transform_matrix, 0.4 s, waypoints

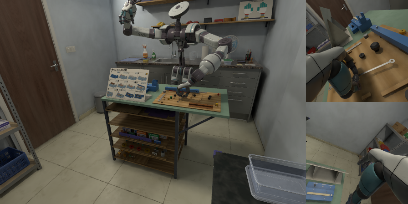R 650 -221 1495, 0 0 -100, 100 0 0, 119, tips 21 -14 152, 30 130 154, 6 130 155. L 674 424 848, 1 -4 -100, -29 96 -4, 0, tips 24 -47 133, 28 -67 135, 9 -55 81. Base. Camera 1834 1043 1395, -70 -58 -41, -63 78 -4
right matrix: -0.001 1.000 0.000 0.650 1.000 0.001 0.001 -0.221 0.001 0.000 -1.000 1.495; gripper: 0.119; thumb: 0.021 -0.014 0.152; index: 0.030 0.130 0.154; middle: 0.006 0.130 0.155
left matrix: -0.957 -0.289 0.014 0.674 -0.289 0.956 -0.039 0.424 -0.002 -0.041 -0.999 0.848; gripper: 0.000; thumb: 0.024 -0.047 0.133; index: 0.028 -0.067 0.135; middle: 0.009 -0.055 0.081
base: 0.000 0.000 0.000

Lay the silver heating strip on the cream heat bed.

right matrix: -0.001 1.000 0.000 0.649 1.000 0.001 0.001 -0.221 0.001 0.000 -1.000 1.495
left matrix: -0.954 -0.299 0.016 0.675 -0.299 0.953 -0.039 0.420 -0.003 -0.042 -0.999 0.877; thumb: 0.025 -0.050 0.132; index: 0.028 -0.064 0.133
